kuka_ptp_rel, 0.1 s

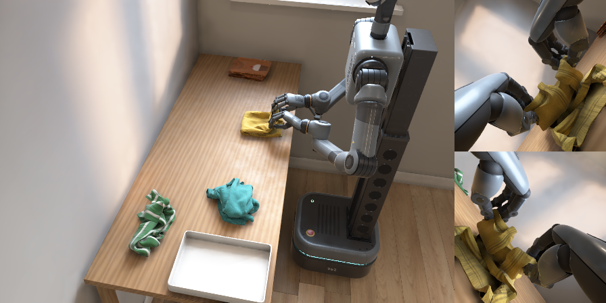R joints -17 35 -51 112 -95 -39 94, 409 -43 70, 77 1 -63, 59 36 72, 0, tips 17 44 121, 25 60 125, 6 60 125, -13 52 121. L joints -2 50 -66 115 -83 -56 98, 408 78 70, 78 2 -62, -59 36 -72, 0, tips 18 -45 121, 25 -61 125, 6 -58 125, -13 -52 121. Torso joints 734. Base. Camera 331 1556 1208, 14 -73 -66, -98 -20 1

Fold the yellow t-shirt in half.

R: PTP_REL {A1 0.05, A2 -0.03, A3 -0.08, A4 -0.16, A5 -0.11, A6 -0.07, A7 0.14}
L: PTP_REL {A1 -0.03, A2 0.00, A3 -0.04, A4 -0.10, A5 -0.10, A6 -0.02, A7 0.13}
